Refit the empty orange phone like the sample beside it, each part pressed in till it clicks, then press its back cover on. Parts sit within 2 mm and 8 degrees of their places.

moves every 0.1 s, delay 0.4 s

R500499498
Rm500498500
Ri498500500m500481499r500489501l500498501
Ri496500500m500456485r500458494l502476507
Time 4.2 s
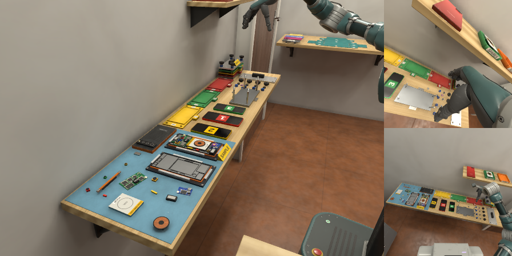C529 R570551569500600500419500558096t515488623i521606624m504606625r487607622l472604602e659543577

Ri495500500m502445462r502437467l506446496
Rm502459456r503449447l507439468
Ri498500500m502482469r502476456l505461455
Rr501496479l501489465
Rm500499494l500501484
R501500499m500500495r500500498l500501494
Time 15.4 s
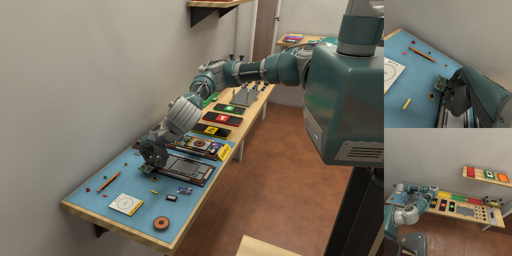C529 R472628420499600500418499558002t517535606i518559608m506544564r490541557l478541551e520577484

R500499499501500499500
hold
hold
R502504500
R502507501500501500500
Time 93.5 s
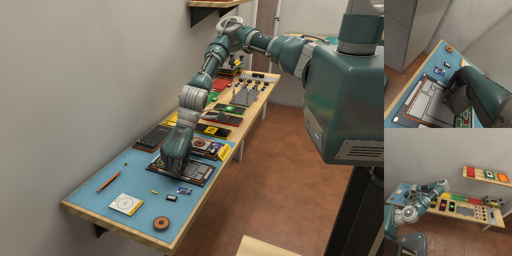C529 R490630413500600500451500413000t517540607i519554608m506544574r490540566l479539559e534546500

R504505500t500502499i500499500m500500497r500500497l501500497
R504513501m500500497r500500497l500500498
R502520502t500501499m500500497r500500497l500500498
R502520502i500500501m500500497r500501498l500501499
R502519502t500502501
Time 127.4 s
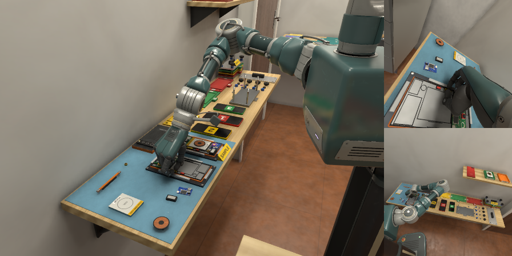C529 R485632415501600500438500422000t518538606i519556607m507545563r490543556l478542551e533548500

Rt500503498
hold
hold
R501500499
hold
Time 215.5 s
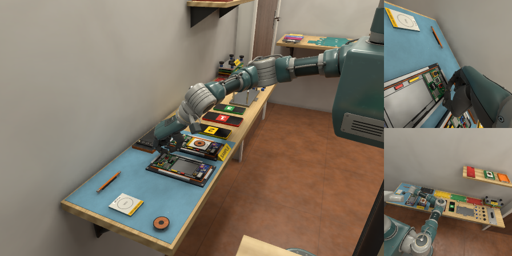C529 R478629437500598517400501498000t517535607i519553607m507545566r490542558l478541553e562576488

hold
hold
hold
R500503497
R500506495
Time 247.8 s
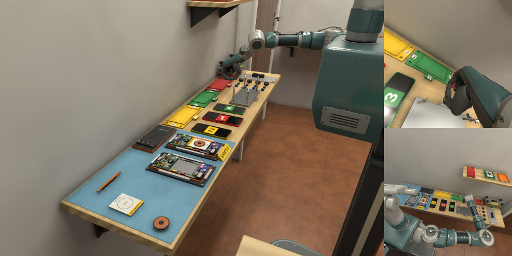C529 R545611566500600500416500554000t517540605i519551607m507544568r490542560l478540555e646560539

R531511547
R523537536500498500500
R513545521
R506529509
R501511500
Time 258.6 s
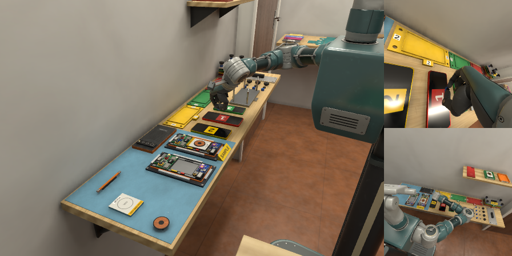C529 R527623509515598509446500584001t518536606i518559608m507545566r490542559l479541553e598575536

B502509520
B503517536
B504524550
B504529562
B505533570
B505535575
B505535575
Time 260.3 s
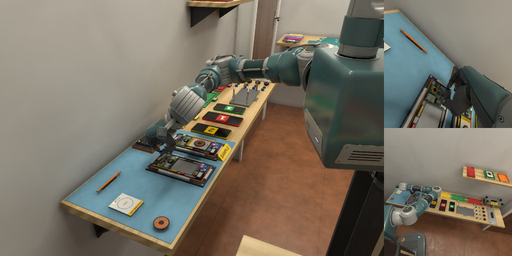C529 R474623429509598515412500548001t518536606i518559608m507545566r490541559l479541553e524575487

R500511499
R500511500
R501508501
hold
hold
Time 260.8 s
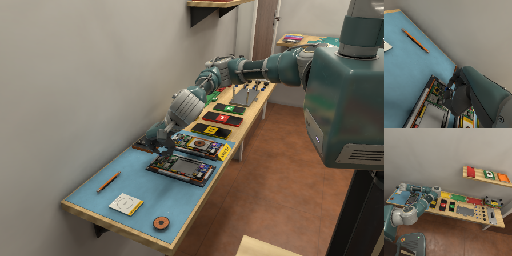C529 R474625429508599515412500548001t518536606i518559608m507545566r490541559l479541553e524576487

hold
R503501498
R506503497
R506505497
R504504498
R502503499
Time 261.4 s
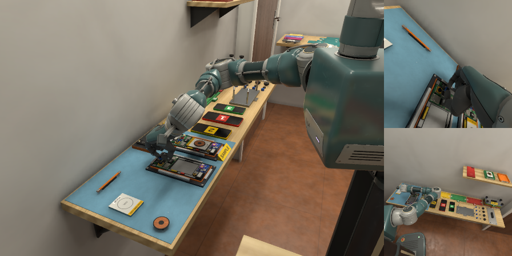C529 R474629429508599515413500549001t518536606i518559608m507545566r490541559l479541553e524578486

R501502499t500502499m500499501
R501502499
Ri500497499
Rt500503498m500500499r500501499
Ri501496499m500501498r500501498l500500499
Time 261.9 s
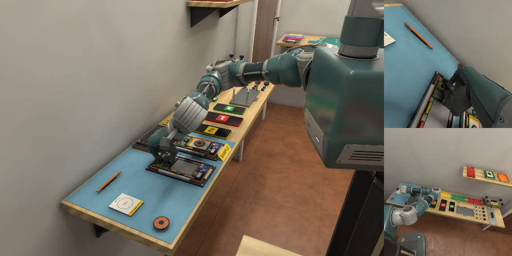C529 R476630429508599515413500548000t518537606i518558607m507545566r490541559l479541553e525579486

Ri500497499
Rt500501500i500499500m500500501r500499500
R501500500t500499500i500501500r500499501l500500501
Ri500502500
R501499499t500498500r500500501
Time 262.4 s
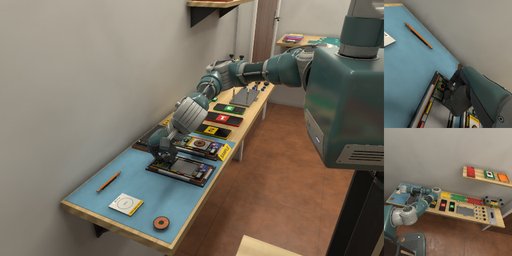C529 R476631429508599515413500549000t518536606i519558607m507544565r490542558l479541553e525579486

R501495499m500500502r500500502l500500501
R501492499i500501501m500499504l501498503
R501493499t500498501m500500505r500500502
Rm500500505r500500502l501499504
Rr500500502l500500503
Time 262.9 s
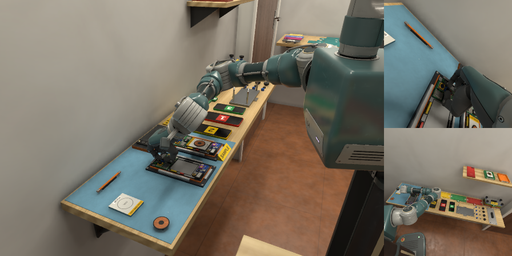C529 R476630429508599515413500548002t518535606i518560607m507544567r490541559l478541554e525579486

Rr500500502l500500502
R501500499t500503500i500497500m500500501r500499504l500500502
R502500499t500505500i500495500
R503501499i500495500
R504501499i500495500
R504501498i501495500
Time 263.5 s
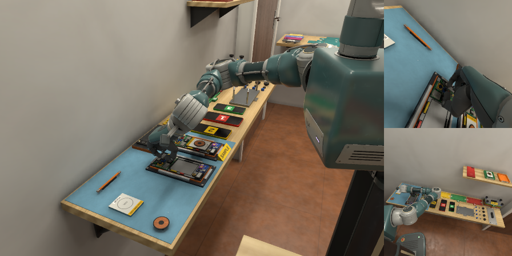C529 R476628429508599515413500548004t517533607i518561608m507543573r490541562l479539558e525578486

R504501498t500501500
R503501499t500502500
R501502502t500504500
R500504503t500505500
R501504499t500503498i500496498l500500499
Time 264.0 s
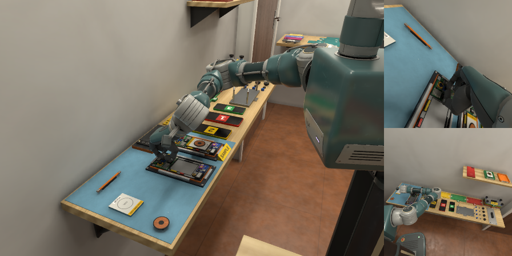C529 R477629429508599515413500549000t518538607i519554608m507543574r490540566l479539560e525579487

R503506495i500497499m500500498r500500497l500500498
R503513497501500499500m500500497l501500497
R503519500m500500497r500500497e502505500
R504519500m500500497r500501498l500501498
R504519500t500502500i500499502m500500497r500501498l500501498
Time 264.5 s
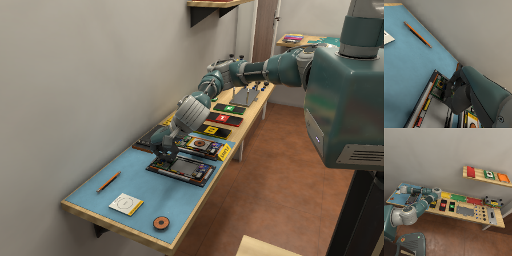C529 R477630429508599515413500549000t517540607i519552607m507543574r490540566l479539560e525579487

hold
hold
R503505499
R501493499t500500501i499502503m500500501r499500501l500500501
R492488495500500498500t500497501i499506503m500499503r500500502l500499502
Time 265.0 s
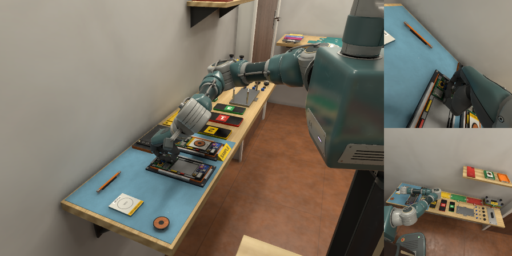C529 R477631429505599515413497549000t518539605i520550604m507544569r490541562l479540556e525579487

R482485488498500501500t500495500i499509501m500499504r500500502l500499504
R470484479496500502500r500500502e482492483
R459483474495500502500m499500502r500500502
R454485472495500503500t500499501m499501502r500500502
R454489472495500503500
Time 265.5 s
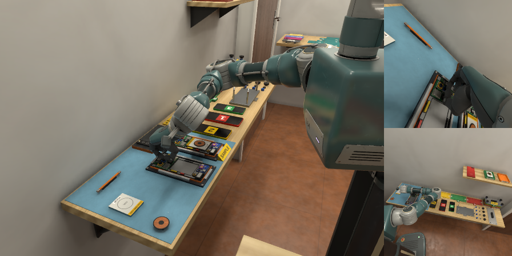C529 R476629429508599515413500549000t517538606i519553607m507543570r490541562l479540556e524578486

R454494472495500503500r500499501
R456498473495500503500e482497470
R464500477496500503500
R474500483497500503500
R486500491
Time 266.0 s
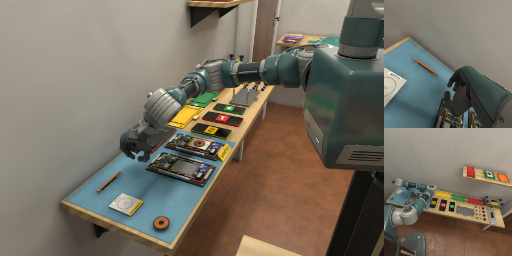C529 R455622416505600507413501549003t517534606i519560608m506543574r490541565l479539559e514576474

hold
hold
hold
hold
hold
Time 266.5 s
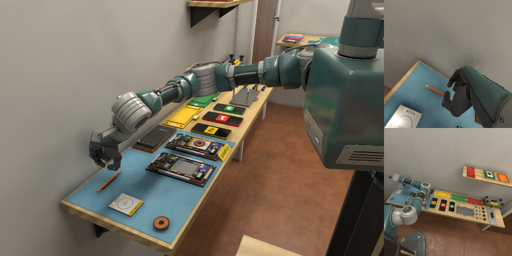C529 R438621406501600501413501549003t517534607i519560608m506543574r490540566l479539559e507575462

R501512499500500501500
R501524498
R501528498
R500523499
R501516499
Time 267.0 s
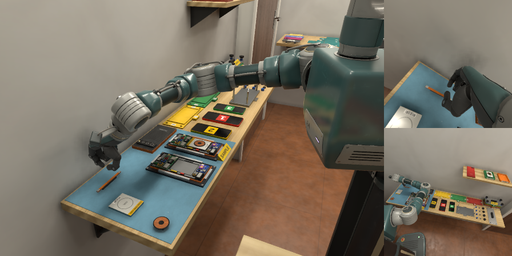C529 R438622406500600501413500549003t517534607i519560608m506543574r490540566l479539559e507575462

R501509499
R501503499
R501501499
hold
hold
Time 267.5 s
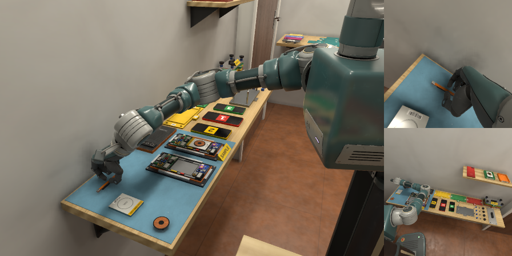C529 R438633406500600501413500549003t517534607i519560608m506543574r490540566l479539559e508581461

Rt500505499i500495500
hold
Rt500504500i500495500
Ri500495500
Rt500496500i500499500
Rt500499498i500498498
Rt501501498i501497497m500500497r500500498l500500498
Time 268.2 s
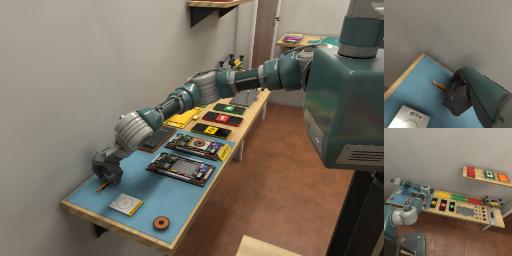C529 R438634406500600501413500549000t517537606i518557608m506543574r490540566l479539559e509581461

Rt501504498i501496498r500500497l501500497
Rm500500497
R501499499t500504498i500496498m500500497r500500497l501501497
R501498499t500505498i500495498m500500497r500500497
R501497499m500500497l500500498
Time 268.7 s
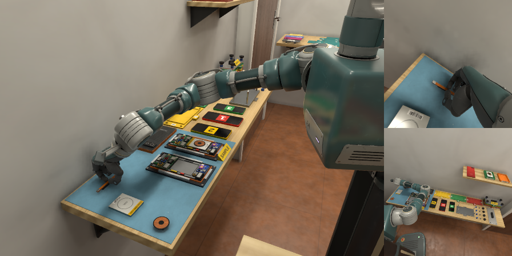C529 R438634406500600501413500549000t517537605i519554607m506543573r490540565l479539559e509581461

R500495499i501494497m500500497r500500497l500500498
R500494499t501506498m500500497l500500498
R505494501499496500500m500500497r500501497l500501498e502495508
R513495504500490500500e507495519
R523495509500483501500t501507497m500501498l500501498e515495532
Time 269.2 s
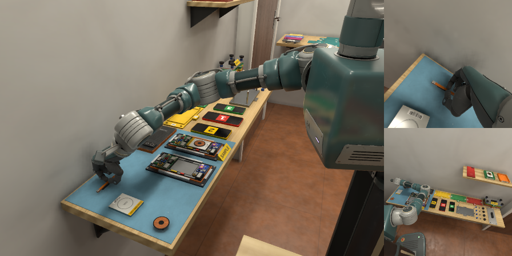C529 R438633406500600501413500549000t517537606i519554608m506543568r490540561l479540555e509581461

R532495513500475500500r499501499
R538494515500470500500
R540494515500469500500
R539494515500469500500r500502499l500501500
R539495515500469499500e537486541
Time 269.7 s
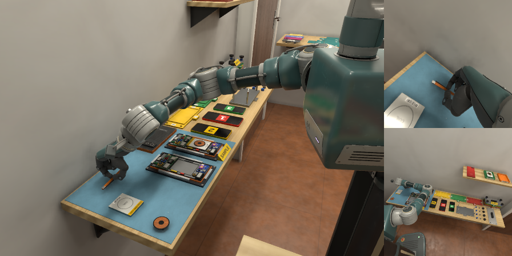C529 R442631408500600500407499537000t518537606i519554608m506544564r491541557l479541552e511579469

R539496515500469499500e538485537
R539497515500469500500e539484533
R540499515500468500500
R540500515500468499500
R539502515500469499500
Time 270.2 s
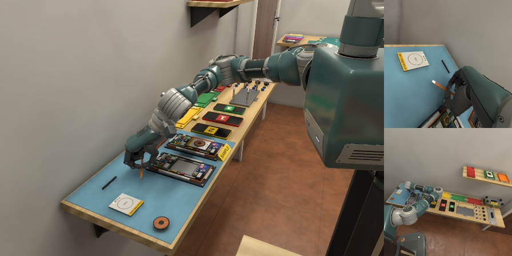C529 R460628415499600500401499489000t518537607i519554608m506545563r490542556l478542551e529575492

R539503515500469499500
R535503513500472499500
R527503509499478499500
R517502505499486499500
R508501502500493500500
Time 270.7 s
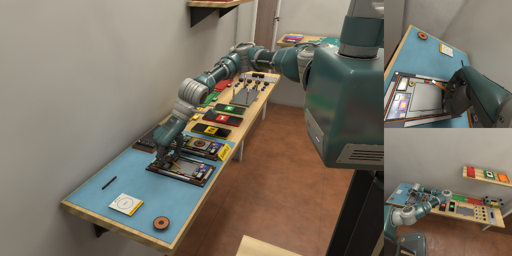C529 R483627424500600500426500433000t518537607i519554608m506545563r490543556l478542551e549567506

hold
hold
R501504498500497499500
R501508497500494499500
R501509497
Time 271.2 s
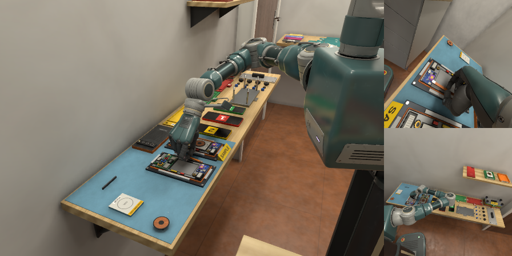C529 R495629429500600499452499412000t518537607i519554608m506545563r490543556l478542551e558564510

R501507498
hold
hold
R501502499501500500500t500505497i501496498
R501501499t500502499i500499499
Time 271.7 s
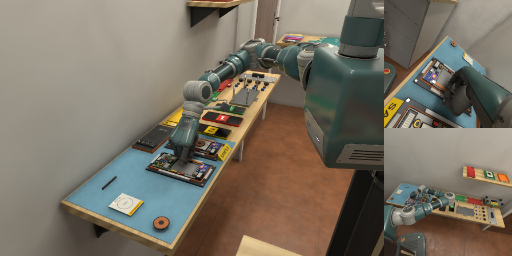C529 R495631428501600499457500410000t518537607i519554608m506545563r490543556l478542551e557566509

Rt500499500i500501500
R502499499t500498500
R502496499i500502500
R501493499
Rt500501500i500503500m500499504r500500503l500500502
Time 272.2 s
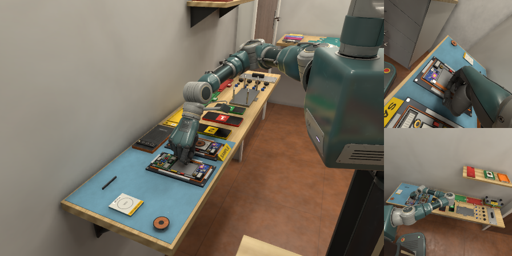C529 R495632428500600500457500410000t518537606i519554607m506545563r490543556l478542551e557566509

Rt500501500m500499507r500499504l501498505
R501499499m500499507r500498507l501497505
Rm500500506l501498505
Rt500503500i500498501m500500505r500499506l500499504
R500500500t500505500i500496501l500500503
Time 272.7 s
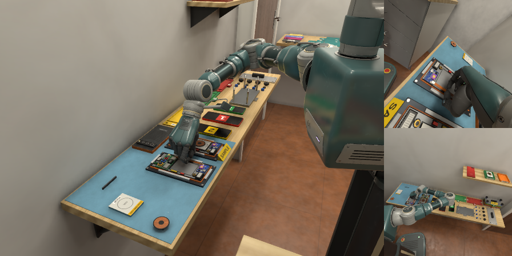C529 R495630428500600500457500410000t518535606i519556607m506544564r490543557l478542551e557565509

R500500502i500496500
R501500504t499504500i500495500
R501500504t499503500
R499502501t501505497i501494497m500500499r500500499l500500499
R497504499t502509494i502490494m500500497r500500497l501500497
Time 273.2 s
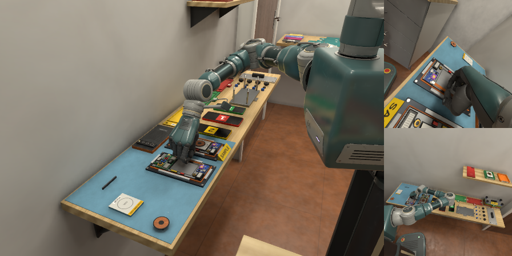C529 R495630428501600500457500410000t518537606i519557608m506543573r490541565l479539558e557565509

R500504499t501504497i501495497m500500497
R504505500501500500500t500502499i500498499m500500497r500500497l501501497
R504512501t501506497i501494497m500500497r500500497l500500498
R502520501t503516490i503486491m500500497r500500497l500500498
R502520502t504524482i505479484m500500497r500500497l500500498
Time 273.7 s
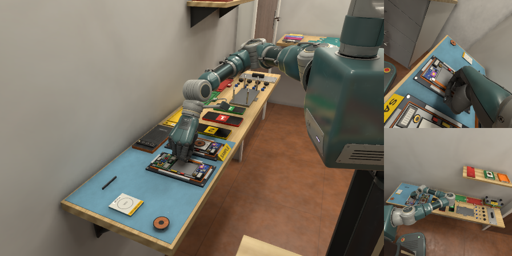C529 R495630430500600500457500410000t517541606i519553608m506543573r490541566l478539559e558565510

R503520502t504525483i504478485m500500497r500500497l500501498
Rm500500497l500501498e498502499
Rm500500497r500501498l500501498
Rm500501498r500501498l500501498
R502517502m500501498
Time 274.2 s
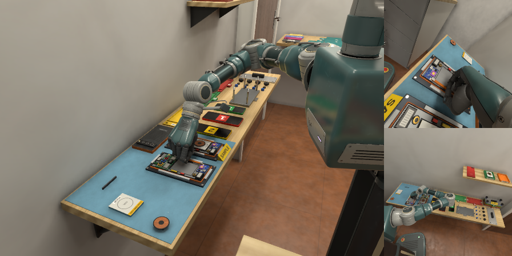C529 R494631430499600499457499410000t518541604i520552605m506543568r490541561l479540554e558566509

R502508502r499501498l500501499
R502499502m500501499
R502498499i505478484m500501499r499501499
R502500497t504524481i505478482r500501499
R502502498t505524480i506477481
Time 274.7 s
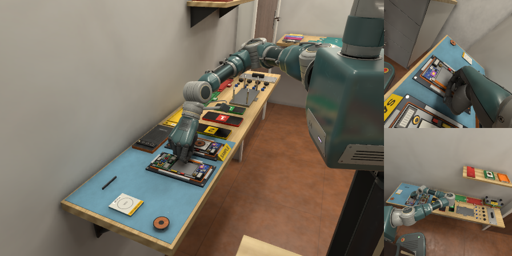C529 R494631430499600499457499410000t518541604i520552605m506544564r490541557l478541551e557565509

hold
hold
R501500499500500500500
Ri506477481
hold
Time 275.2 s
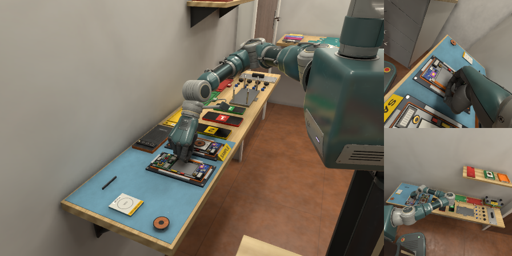C529 R495631430501600500457500410000t517542606i519551607m506545563r490543556l478542551e557565509

R501500499t504522483i505479484
Ri505480484m500500501r500500501
Rt503518486i504484487m500500499r500501499l500500499
Rt502514490i503488491m500501497r500501498l500501498
Rt502511492i503490493
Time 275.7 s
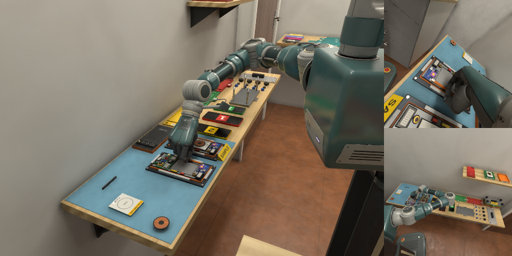C529 R495631430501600500457500410000t517542606i519551607m506545563r490543556l478542551e557565510

Rt501508493i502493494r500501498l500501498
Rt501503496i502497497m500501498r500501498
Rt500499499i501501500m500501500r499501499l500501500
Rm500499503r500499502l501499503
Ri500501500m500498506r500499504l501498504
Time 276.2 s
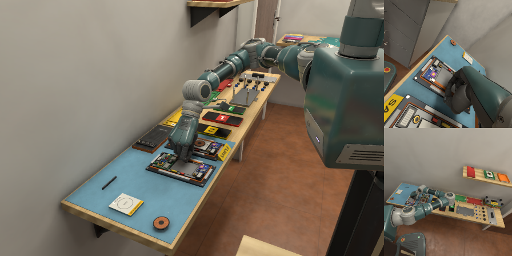C529 R495631430501600500457500410000t517542606i519551607m506546560r490544554l478543549e557565510

R501501499m500498506r500498505l501497504
R502501498t501505497i501496497m500499505r500499504l501498504
Rt502514490i502487491
R503500498t504522482i504481483m500500501l501500500
R503500498t504519486i503483487m500500497r500501497l500501498
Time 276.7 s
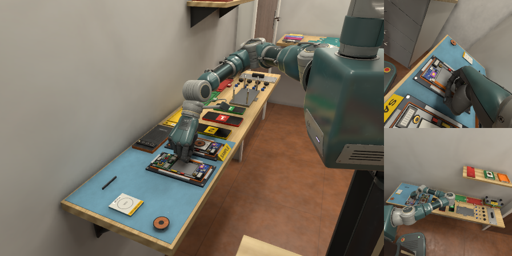C529 R495631430501600500457500410000t517540605i520553607m506545562r490543555l478542551e557565510

Rt504514490i504487491r500501497
Rt503510493i503491494l500501498
Rt502505496i502496497m500500497r500501498l500501498
Rt501500499i501500500r499501498
Rt501498500i501502501m500501498
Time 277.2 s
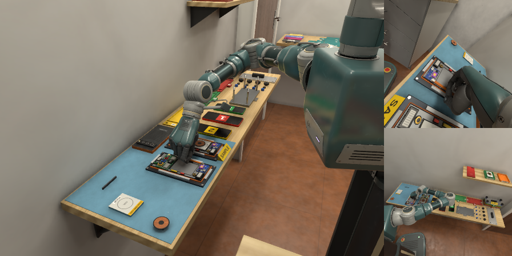C529 R495631429501600500457500410000t517542604i519552605m506544567r490542559l479540554e558565510

Rm500500501r500499501l501500501
Rm500500504r500499503l501499502
Rt501506496i501495497m500499505r500498504l501498503
R501499499500501500500t503516489i503486490r500499503
R500497500500503501500t504523483i504480483m500500501r500500501l500500501
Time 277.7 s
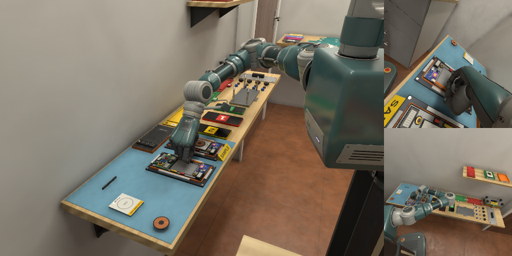C529 R496631429501600500457500410000t517540604i521553606m507545562r490544555l478542550e558565510

R499496501500504501500t503518488i503484488m500500497r500501497l500501498
R499498502500504501500t503514491i504488491r500501497
R500501501500503500500t503509494i503491494m500500497
R500503500t502504497i502495497m500500497r500501498l500501498
R500504499t501499500i501500500r500501498
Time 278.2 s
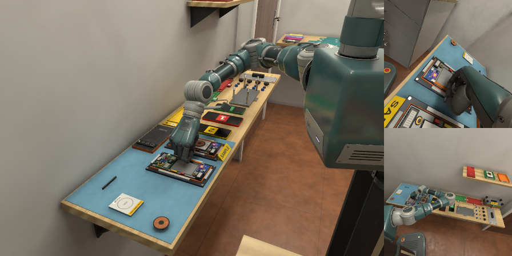C529 R496631429501600500456500410000t517542603i520552605m506544567r490541559l479540553e558565510

R501504499t501497501i501503501m500501498
R501509500t500497501m500501502r500500501l501500501
R501518501m500500504r500499503l501499503
R502519501t501505497i501498500m500499505r500498504l501498504
R502517502t502514492i502490497m500499504
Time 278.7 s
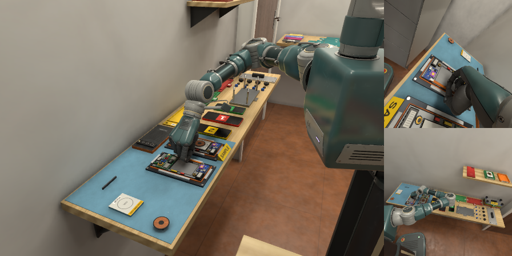C529 R495631430500600500451500413000t517541604i521552606m507544562r490543555l478542550e559565510

R503517502t504523485i503483491m500500501r500500501l500500501
Rt505524485i504481491m500501498r500501498l500501499
Rt505525486i504482493l500501498
R501509501t504522489i503484495m500500497r500501498l500501498
R501499499t504519492i503487497m500501498r499501498l500501498
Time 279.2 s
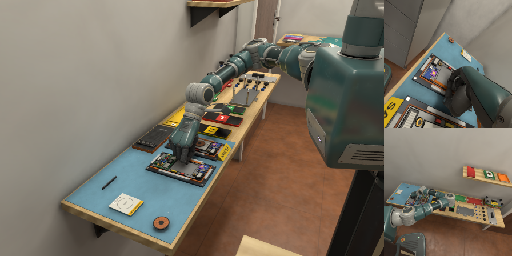C529 R495633430499600499451498413000t517539602i521552601m507544566r490541559l479540553e559566510

R500496498t503515494i502489498m500501498
Rt503512495i502491498
R500500498t502510496i501493497
Rt502509496i501494497
Rt502508496i501495497
